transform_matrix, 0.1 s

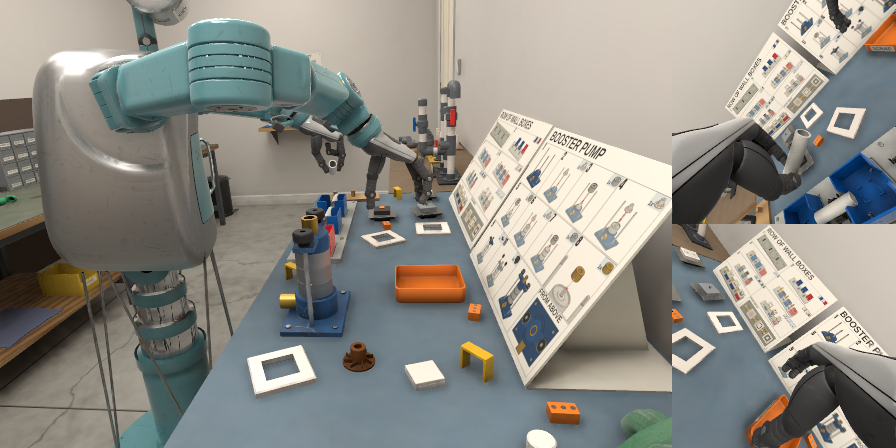R 517 -262 153, 0 0 -100, 100 0 0, 85, tips 15 -3 124, 21 97 125, 4 96 125. L 459 51 168, 12 16 -98, -97 21 -8, 6, tips 17 -32 124, 15 -61 125, 7 -45 62. Base. Camera 241 -1037 382, 19 93 -31, 97 -22 -7
right matrix: -0.004 1.000 0.001 0.517 1.000 0.004 -0.001 -0.262 -0.001 0.001 -1.000 0.153; gripper: 0.085; thumb: 0.015 -0.003 0.124; index: 0.021 0.097 0.125; middle: 0.004 0.096 0.125
left matrix: -0.190 -0.975 0.119 0.459 -0.965 0.208 0.162 0.051 -0.182 -0.084 -0.980 0.168; gripper: 0.006; thumb: 0.017 -0.032 0.124; index: 0.015 -0.061 0.125; middle: 0.007 -0.045 0.062
base: 0.000 0.000 0.000

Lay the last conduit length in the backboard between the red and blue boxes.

right matrix: -0.004 1.000 0.001 0.517 1.000 0.004 0.000 -0.262 0.000 0.001 -1.000 0.153; middle: 0.004 0.097 0.125
left matrix: -0.229 -0.963 0.141 0.433 -0.912 0.263 0.316 0.011 -0.341 -0.056 -0.938 0.148; gripper: 0.000; thumb: 0.018 -0.047 0.119; index: 0.018 -0.047 0.120; middle: 0.006 -0.045 0.063
